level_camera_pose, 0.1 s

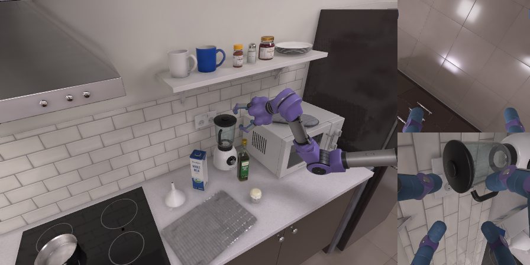R 194 498 920, -43 57 70, -39 58 -72, 82, tips 0 -50 179, 51 -1 178, 0 51 178, -51 0 179. L 384 554 -92, -43 90 -6, -16 -1 99, 195, tips 0 110 179, 110 0 179, 0 -110 179, -110 0 179. Camera 1816, -3 53 85, 100 7 0
R549625480457557570461558428082t500500500i500500500m500500500r500500500 L596638227457590494484499599195t500500500i500500500m500500500r500500500

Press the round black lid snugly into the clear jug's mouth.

done
